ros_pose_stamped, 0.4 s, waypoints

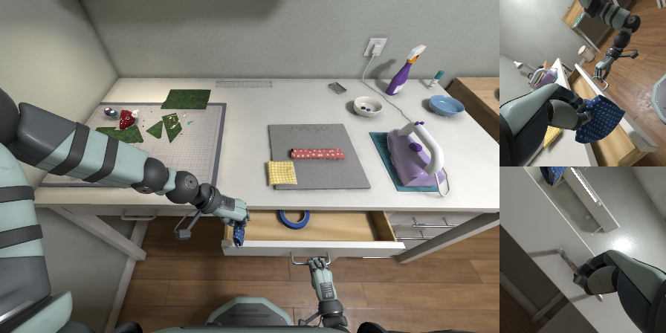R 296 -198 27, 74 5 -67, 67 7 74, 0, tips 14 40 102, 18 47 105, 5 43 104, -11 46 102. L 352 33 212, -1 -8 -100, 1 100 -8, 0, tips 14 -36 103, 18 -48 105, 4 -46 105, -11 -42 102. Base. Head 0 52. Camera 132 -1 754, 61 0 -79, 0 -100 0
right_pose: {position: {x: 0.2956, y: -0.1984, z: 0.0271}, orientation: {x: 0.614, y: 0.677, z: 0.292, w: 0.281}}
right_gripper: {position: 0.0000}
right_thumb: {thumb_x: 0.0141, thumb_y: 0.0399, thumb_z: 0.1020}
right_index: {index_x: 0.0179, index_y: 0.0475, index_z: 0.1047}
right_middle: {middle_x: 0.0053, middle_y: 0.0434, middle_z: 0.1044}
right_ring: {ring_x: -0.0109, ring_y: 0.0463, ring_z: 0.1018}
left_pose: {position: {x: 0.3523, y: 0.0332, z: 0.2115}, orientation: {x: -0.003, y: -0.999, z: 0.040, w: 0.004}}
left_gripper: {position: 0.0000}
left_thumb: {thumb_x: 0.0136, thumb_y: -0.0360, thumb_z: 0.1029}
left_index: {index_x: 0.0176, index_y: -0.0481, index_z: 0.1053}
left_middle: {middle_x: 0.0039, middle_y: -0.0458, middle_z: 0.1047}
left_ring: {ring_x: -0.0107, ring_y: -0.0420, ring_z: 0.1023}
base: {forward: 0.0000, left: 0.0000, turn_left: 0.000}
head: {pan: 0.001, tilt: 0.907}

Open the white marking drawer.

right_pose: {position: {x: 0.2317, y: -0.1976, z: 0.0305}, orientation: {x: 0.611, y: 0.680, z: 0.294, w: 0.278}}
right_thumb: {thumb_x: 0.0178, thumb_y: 0.0684, thumb_z: 0.0823}
right_index: {index_x: 0.0164, index_y: 0.0274, index_z: 0.0947}
right_middle: {middle_x: 0.0044, middle_y: 0.0351, middle_z: 0.0998}
right_ring: {ring_x: -0.0097, ring_y: 0.0419, ring_z: 0.0995}
left_pose: {position: {x: 0.3514, y: 0.0331, z: 0.2120}, orientation: {x: -0.003, y: -0.999, z: 0.040, w: 0.003}}
left_gripper: {position: 0.0003}
left_thumb: {thumb_x: 0.0143, thumb_y: -0.0442, thumb_z: 0.0998}
left_index: {index_x: 0.0169, index_y: -0.0423, index_z: 0.1029}
left_middle: {middle_x: 0.0040, middle_y: -0.0435, middle_z: 0.1037}
left_ring: {ring_x: -0.0108, ring_y: -0.0419, ring_z: 0.1023}
base: {forward: 0.0002, left: -0.0002, turn_left: 0.000}
